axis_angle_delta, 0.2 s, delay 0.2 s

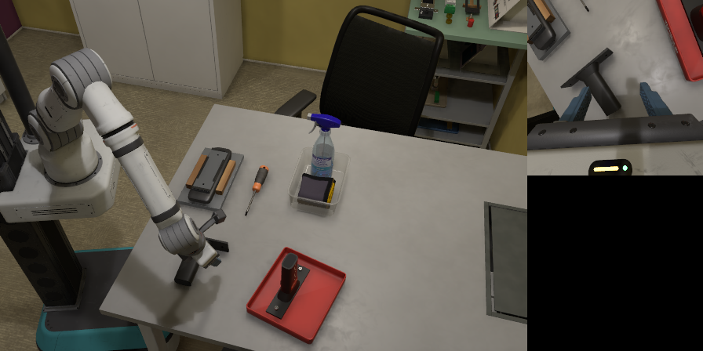R 444 -315 147, 17 43 -89, 63 -74 -24, 73. Base. Camera 551 -1079 1199, 4 69 -72, 100 -7 -1

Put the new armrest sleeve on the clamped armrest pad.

position: -6.0 2.6 -5.7; rotation: 0.15 -0.59 0.79 33.9
